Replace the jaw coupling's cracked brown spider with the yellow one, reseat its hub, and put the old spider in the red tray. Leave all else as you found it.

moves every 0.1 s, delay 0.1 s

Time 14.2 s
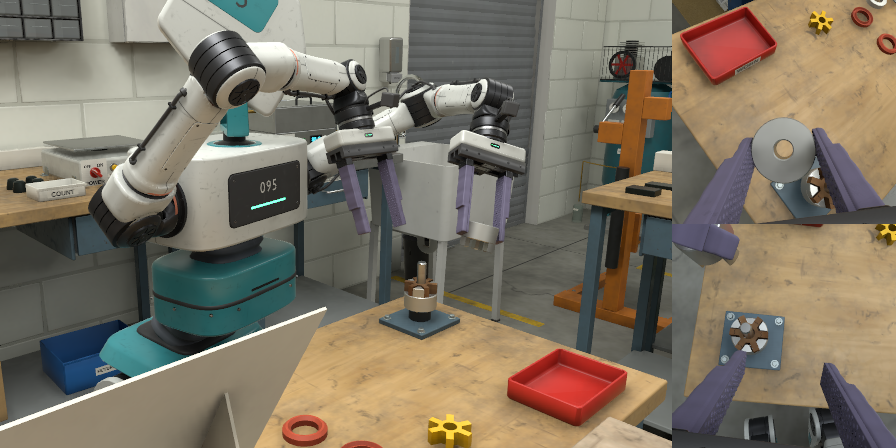C515 R524575527526592470425499433076e467507487 L565574514482580443408466481057e552531622

R522533504 L515499495495500504500
R513526497 L506499497
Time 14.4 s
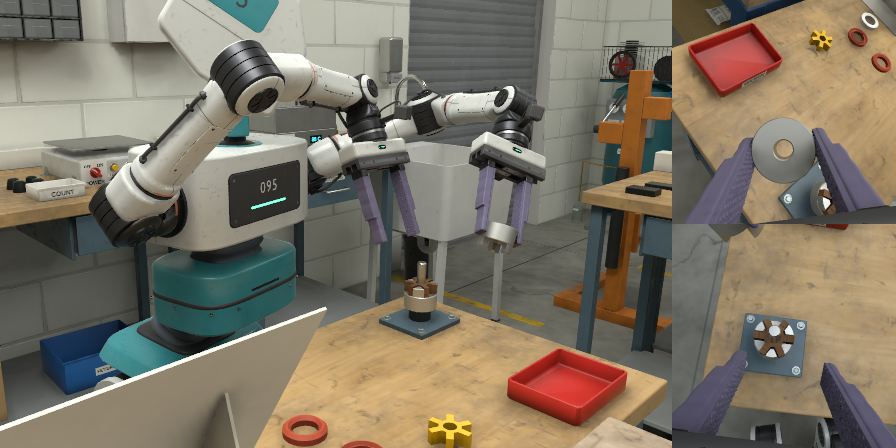C515 R530583530528591469427499432076e471510489 L570574512478576438410460484057e553533621

R507517495
hold
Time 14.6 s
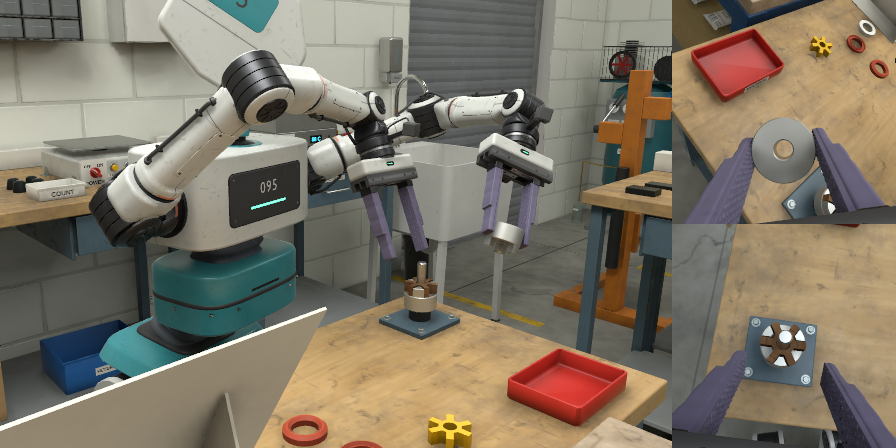C515 R533587529529591469427499432076e472512489 L571574512477575438410459484057e553533621

R500502499
R500500500
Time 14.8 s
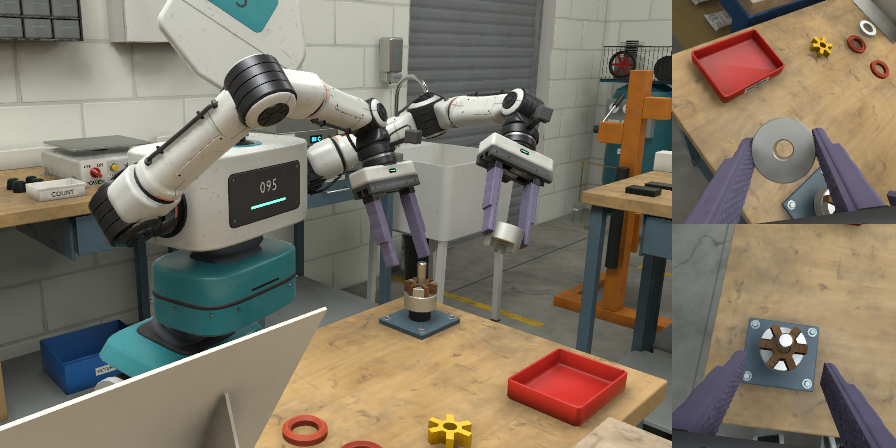C515 R533589528529591469427500432076e473512488 L571574512478575438410460484057e553533621

hold
hold
R502505498500499500500
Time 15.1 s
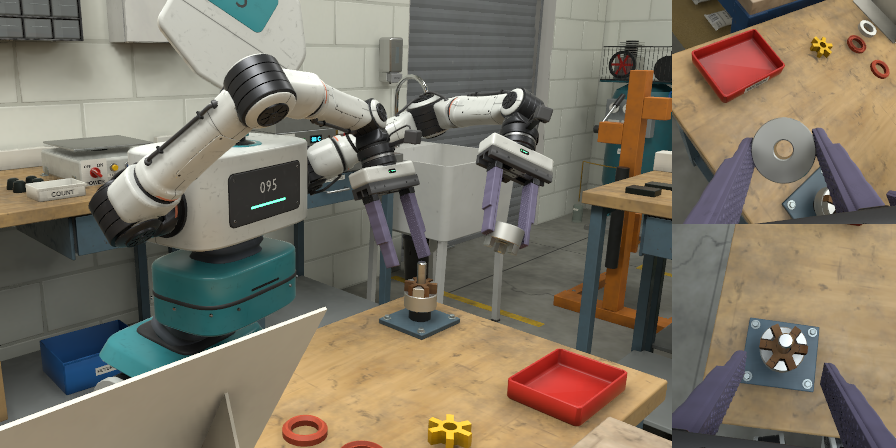C515 R533589528529591469427500431076e472512488 L571574512478575438410460484057e553533621

R504511497
R506517495
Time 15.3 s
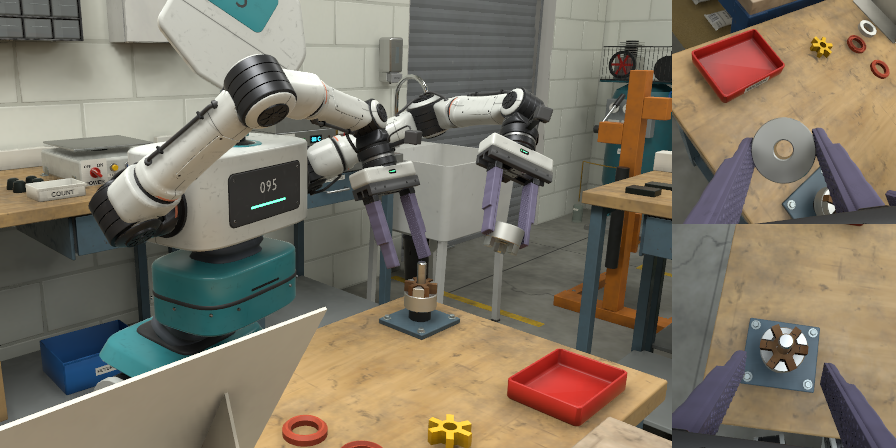C515 R534590528529591469428500431076e473513488 L570574512478575438410460484057e553533621

R507521493
R506519494
